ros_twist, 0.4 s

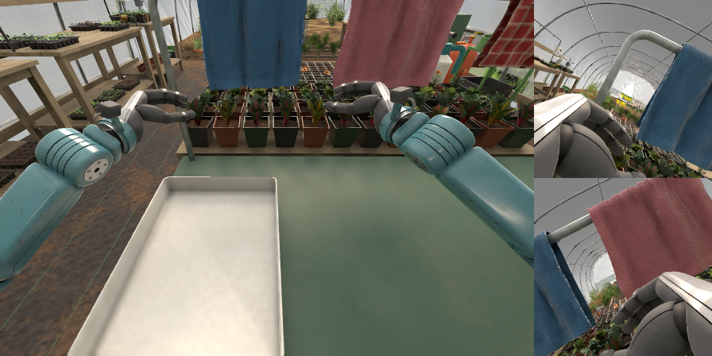R 695 -149 263, 57 79 -22, 82 -52 24, 32, tips 15 23 124, 21 70 125, 4 70 125. L 682 178 249, 55 -80 -22, -83 -50 -26, 32, tips 15 -23 125, 21 -70 125, 4 -71 125. Base. Head 0 40. Camera 207 0 448, 77 0 -64, 0 -100 0

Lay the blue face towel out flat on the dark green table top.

right_twist: {linear: {x: 0.051, y: 0.037, z: 0.007}, angular: {x: 0.56, y: 0.13, z: -0.17}}
right_gripper: {position: 0.032}
right_thumb: {thumb_x: 0.000, thumb_y: 0.000, thumb_z: 0.000}
right_index: {index_x: 0.000, index_y: 0.000, index_z: 0.000}
right_middle: {middle_x: 0.000, middle_y: 0.000, middle_z: 0.000}
left_twist: {linear: {x: 0.068, y: 0.040, z: 0.018}, angular: {x: -0.58, y: 0.12, z: 0.21}}
left_gripper: {position: 0.032}
left_thumb: {thumb_x: 0.000, thumb_y: 0.000, thumb_z: 0.000}
left_index: {index_x: 0.000, index_y: 0.000, index_z: 0.000}
left_middle: {middle_x: 0.000, middle_y: 0.000, middle_z: 0.000}
cmd_vel: {linear: {x: 0.000, y: 0.000}, angular: {z: 0.000}}
head: {pan: 0.00, tilt: 0.00}
